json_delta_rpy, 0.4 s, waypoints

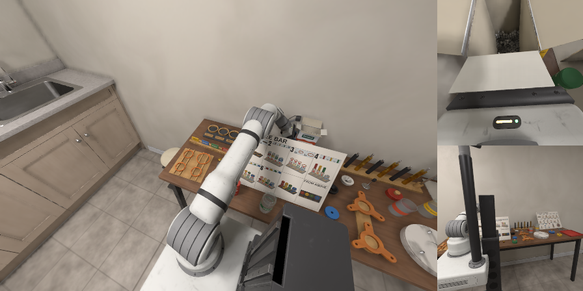R -211 -714 94, -76 -1 -64, -1 100 0, 51. Base. Head -66 47. Camera -44 77 757, 28 -62 -73, -91 -41 0

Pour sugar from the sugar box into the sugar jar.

{"arm": {"position": {"x": -0.2, "y": -0.1, "z": -0.1}, "rotation": {"roll": 0.2, "pitch": -0.5, "yaw": 0.0}, "grip": 0.69}, "head": {"pan": 0.1, "tilt": 0.0}}
